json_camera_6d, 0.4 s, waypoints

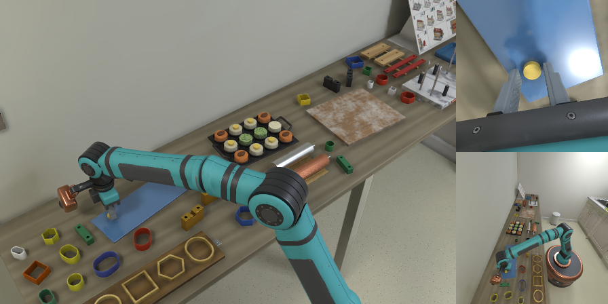R -372 189 1505, 0 74 67, 55 56 -62, 31. Camera 1181, 0 -74 -67
{"arm": {"position": [-0.372, 0.189, 1.505], "rotation": [0.837, -0.364, 0.409, 0.548, 0.560, -0.622], "gripper": 0.031}}

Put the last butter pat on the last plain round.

{"arm": {"position": [-0.371, 0.194, 1.510], "rotation": [0.837, -0.365, 0.409, 0.548, 0.563, -0.619], "gripper": 0.031}}
